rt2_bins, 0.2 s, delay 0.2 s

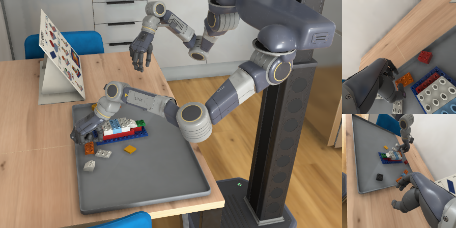R 382 -290 141, 0 0 -100, 70 71 0, 36, tips 15 21 124, 23 73 126, 6 72 126, -10 40 66, -21 39 60. L 645 45 27, 0 0 -100, -100 4 0, 16, tips 17 -25 106, 17 -69 108, 6 -43 74, -10 -40 66, -21 -39 60. Base. Camera 664 1242 907, -21 -81 -54, -97 24 2

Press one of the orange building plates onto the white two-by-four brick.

0 128 128 128 128 128 128 158 128 128 128 128 128 128 128 128 128 128 128 128 128 128 128 128 129 119 128 128 128 212 128 128 128 128 128 128 128 128 128 128 128 128 128 128 128 128 128 128
